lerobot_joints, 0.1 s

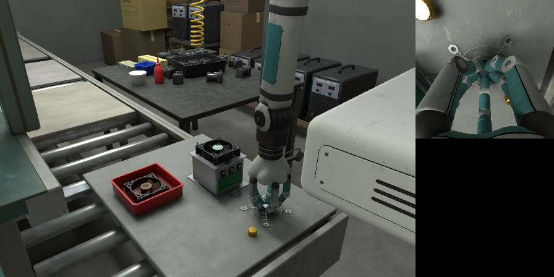R joints 19 65 110 -2 5 -129, 446 -134 21, 0 0 -100, -37 93 0, 14, tips 0 -14 147, 13 -4 145, 9 12 147, -9 12 148, -14 -5 147. Torso joints 855. Base. Camera 28 452 566, 66 -60 -44, -68 -73 -1
{"j1.pos": 19.2, "j2.pos": 65.4, "j3.pos": 110.0, "j4.pos": -2.1, "j5.pos": 4.7, "j6.pos": -129.1, "grip.pos": 9, "thumb_x.pos": 0.0, "thumb_y.pos": -14.2, "thumb_z.pos": 146.8, "index_x.pos": 13.3, "index_y.pos": -4.2, "index_z.pos": 145.1, "middle_x.pos": 8.9, "middle_y.pos": 11.6, "middle_z.pos": 147.1, "ring_x.pos": -9.2, "ring_y.pos": 12.4, "ring_z.pos": 147.7, "little_x.pos": -14.5, "little_y.pos": -4.9, "little_z.pos": 146.9, "t1.pos": 854.5, "forward.pos": 0.0, "left.pos": 0.0, "turn_left.pos": 0.0}

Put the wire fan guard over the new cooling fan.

{"j1.pos": 19.2, "j2.pos": 65.7, "j3.pos": 109.9, "j4.pos": -0.8, "j5.pos": 4.4, "j6.pos": -130.4, "grip.pos": 0, "thumb_x.pos": 0.0, "thumb_y.pos": -2.8, "thumb_z.pos": 140.9, "index_x.pos": 1.3, "index_y.pos": -0.2, "index_z.pos": 138.2, "middle_x.pos": -1.2, "middle_y.pos": -1.6, "middle_z.pos": 137.3, "ring_x.pos": 2.0, "ring_y.pos": -2.7, "ring_z.pos": 136.7, "little_x.pos": 2.2, "little_y.pos": 0.7, "little_z.pos": 137.7, "t1.pos": 854.3, "forward.pos": 0.0, "left.pos": 0.0, "turn_left.pos": 0.0}
